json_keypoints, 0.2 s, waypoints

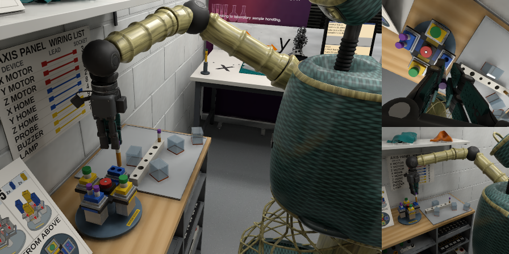R 646 279 224, 0 -1 -100, 21 -98 1, 14. Camera 276 907 653, 20 -86 -48, -97 -24 3
{"arm": {"points": [646.1, 279.9, 344.0, 642.4, 295.4, 223.8, 649.5, 262.3, 224.1]}}

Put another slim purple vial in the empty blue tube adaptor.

{"arm": {"points": [645.5, 283.0, 344.0, 642.7, 296.8, 224.0, 648.8, 268.3, 224.1]}}
